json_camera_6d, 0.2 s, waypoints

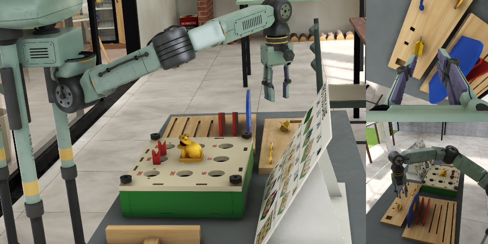R 284 -86 1828, 6 96 29, -94 16 -31, 42. Base. Camera 611, -7 -95 -29
{"arm": {"position": [0.284, -0.086, 1.828], "rotation": [0.336, 0.252, -0.907, -0.940, 0.155, -0.305], "gripper": 0.042}, "base": [0.000, 0.000, 0.000]}

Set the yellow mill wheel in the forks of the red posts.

{"arm": {"position": [0.309, -0.036, 1.860], "rotation": [0.126, 0.281, -0.951, -0.989, 0.110, -0.099], "gripper": 0.042}, "base": [-0.001, 0.000, 0.000]}
